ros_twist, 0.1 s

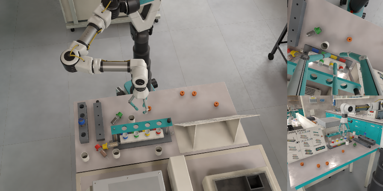R 500 -242 164, 5 1 -100, 42 91 3, 36, tips 0 -24 199, 21 12 200, -21 12 199. Base. Camera 1296 -630 1624, -50 25 -83, 44 90 1

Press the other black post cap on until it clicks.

twist: {linear: {x: -0.178, y: -0.134, z: -0.076}, angular: {x: -0.10, y: -0.02, z: 0.48}}
gripper: {position: 0.036}
thumb: {thumb_x: 0.000, thumb_y: 0.000, thumb_z: 0.000}
index: {index_x: 0.000, index_y: 0.000, index_z: 0.000}
middle: {middle_x: 0.000, middle_y: 0.000, middle_z: 0.000}
cmd_vel: {linear: {x: 0.000, y: 0.000}, angular: {z: 0.00}}
